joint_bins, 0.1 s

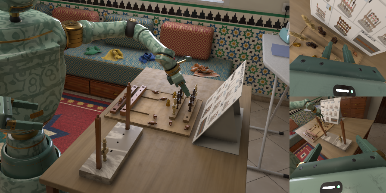R joints 89 76 -83 131 -68 26 -42, 461 -157 264, 36 88 -33, 93 -38 0, 110. L joints 92 83 -92 101 -149 80 53, 516 556 137, 38 42 -82, 74 -67 0, 34. Torso joints 282. Base. Camera 1219 -505 752, -60 66 -46, 72 69 6

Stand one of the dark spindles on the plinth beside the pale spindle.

128 128 128 128 128 128 128 255 127 128 128 127 127 129 130 79 128 128 128 128
